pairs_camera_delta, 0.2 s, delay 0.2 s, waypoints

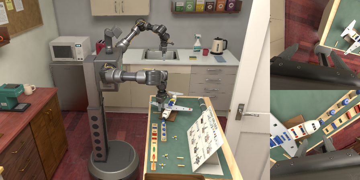R 213 145 1718, 3 89 46, -52 40 -75, 51. L 286 -324 2116, 2 89 46, -6 46 -89, 110. Base. Camera 1080, -2 -89 -46

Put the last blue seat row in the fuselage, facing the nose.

R: position x=-44 y=+60 z=-44 rotation rx=+1.5 ry=+42.4 rz=+22.4 | L: position x=+0 y=+0 z=+0 | base forward=+0 left=+0 turn_left=+0.0
